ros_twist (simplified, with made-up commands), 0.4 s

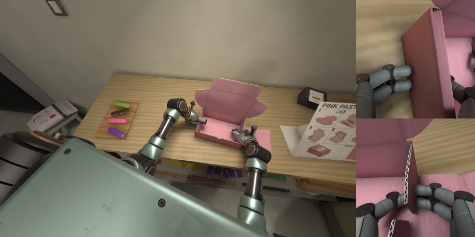R 611 -142 18, 78 21 -59, 19 -98 -9, 0, tips 0 -10 129, 12 6 129, -12 6 131. L 566 91 19, 34 -48 -81, -10 -87 47, 19, tips 0 22 129, 12 -15 130, -12 -14 129. Base. Camera 115 30 696, 52 23 -82, 41 -91 0

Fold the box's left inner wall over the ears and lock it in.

right_twist: {linear: {x: -0.001, y: 0.000, z: 0.001}, angular: {x: 0.00, y: 0.00, z: 0.00}}
right_gripper: {position: 0.000}
right_thumb: {thumb_x: 0.000, thumb_y: 0.000, thumb_z: 0.000}
right_index: {index_x: 0.000, index_y: 0.000, index_z: 0.000}
right_middle: {middle_x: 0.000, middle_y: 0.000, middle_z: 0.000}
left_twist: {linear: {x: 0.003, y: -0.002, z: -0.031}, angular: {x: 0.06, y: -0.62, z: 0.00}}
left_gripper: {position: 0.001}
left_thumb: {thumb_x: 0.000, thumb_y: 0.002, thumb_z: 0.004}
left_index: {index_x: 0.000, index_y: 0.000, index_z: 0.000}
left_middle: {middle_x: 0.000, middle_y: -0.001, middle_z: 0.004}
cmd_vel: {linear: {x: 0.000, y: 0.000}, angular: {z: 0.000}}
